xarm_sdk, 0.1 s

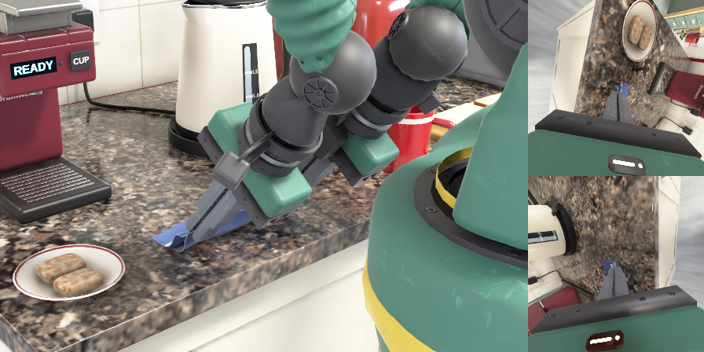R 521 -44 950, 62 8 -78, -77 -10 -63, 2. L 504 97 950, 62 8 -78, 77 10 63, 2. Camera -107 515 1325, 71 -58 -39, -63 -78 2
right.set_servo_cartesian([521.3, -44.4, 949.9, -141.2, 0.2, -82.8])
right.set_gripper_position(17)
left.set_servo_cartesian([503.7, 97.0, 949.9, 141.0, 0.0, 97.2])
left.set_gripper_position(17)

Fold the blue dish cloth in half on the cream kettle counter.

right.set_servo_cartesian([504.9, -46.6, 937.8, -140.1, 0.0, -82.8])
right.set_gripper_position(0)
left.set_servo_cartesian([486.9, 93.3, 938.1, 140.3, 0.0, 97.1])
left.set_gripper_position(7)
